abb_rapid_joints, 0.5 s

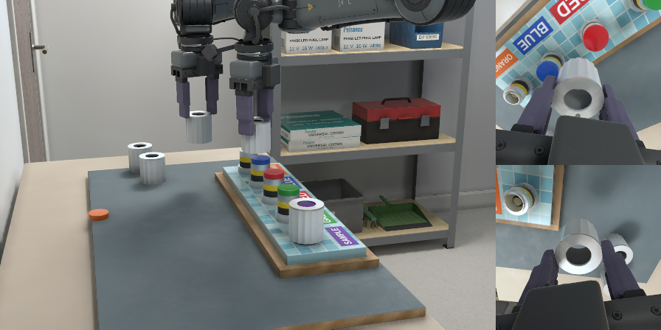R joints -17 3 -21 108 -66 -94 -23, 240 -74 179, 0 -1 -100, 94 33 0, 54. L joints -17 26 -60 119 51 -88 145, 162 100 182, -1 -1 -100, 73 68 -1, 53. Torso joints 747. Base. Camera 467 1295 474, -23 -93 -29, -97 24 -1
T_ROB_R: MoveAbsJ [-16.6,3.1,-21.0,108.1,-65.8,-93.9,-22.8], vmax, fine, tool0;
T_ROB_R: g_MoveTo 53.6;
T_ROB_L: MoveAbsJ [-17.2,25.7,-59.6,119.1,51.1,-87.7,144.8], vmax, fine, tool0;
T_ROB_L: g_MoveTo 53.4;
Set_torso [747.3];
Set_base [0.0,0.0,0.0];

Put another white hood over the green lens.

T_ROB_R: MoveAbsJ [-8.8,6.6,-47.0,101.4,-66.8,-92.1,-15.9], vmax, fine, tool0;
T_ROB_R: g_MoveTo 45.8;
T_ROB_L: MoveAbsJ [-39.1,14.1,-30.4,122.8,49.9,-78.6,134.5], vmax, fine, tool0;
T_ROB_L: g_MoveTo 45.8;
Set_torso [748.6];
Set_base [0.0,-0.1,0.0];
